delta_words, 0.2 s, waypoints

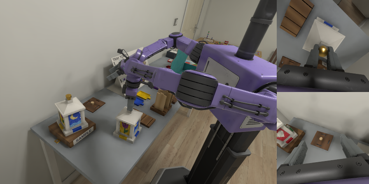R -121 465 906, -78 62 -1, -2 0 100, 90. L 16 504 655, 0 100 0, -12 0 -99, 25. Base. Camera 694, 6 53 84, 99 -11 0

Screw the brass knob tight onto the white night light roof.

R right 0 L down 3 near 1 tipaway 0 open 21 B500500500
